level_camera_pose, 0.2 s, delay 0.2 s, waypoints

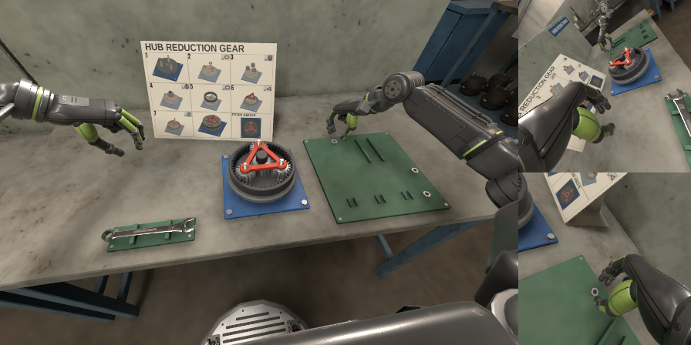R 256 438 533, -1 100 -1, -58 0 81, 29, tips 15 25 124, 24 69 125, 6 68 125, -10 40 66, -22 39 59. L -291 318 339, 16 98 8, -86 18 -48, 26, tips 15 -26 124, 23 -67 126, 6 -67 125, -10 -40 66, -21 -39 59. Base. Head -9 50. Camera 489, 0 77 64, 100 0 0
R564610383499600499442500581029t500500500i500500500m500500500r500500500l500500500 L427580335516598508414518452026t500500500i500500500m500500500r500500500l500500500 B500500500 E500500

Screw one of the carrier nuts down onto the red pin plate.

R564611383500600500442500581030t499499501l501500500 L427580335516598508414518453025m500500501r500500499
